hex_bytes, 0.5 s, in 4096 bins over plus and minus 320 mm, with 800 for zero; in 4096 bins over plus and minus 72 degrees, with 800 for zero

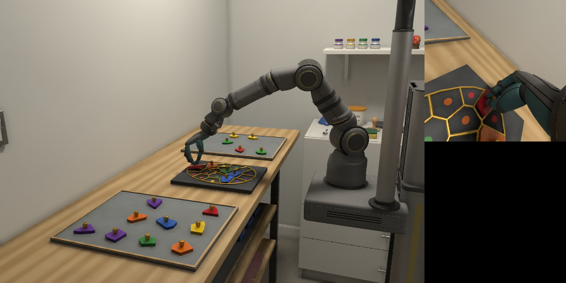R -73 460 1333, 2 98 -19, -97 6 22, 2, tips 13 31 104, 20 43 105, 5 49 105. Base. Camera 512, -1 28 96, 100 2 0

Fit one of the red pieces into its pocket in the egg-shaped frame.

7E080D8247CA7AE7FAFFF800800800800800800800800800800800800
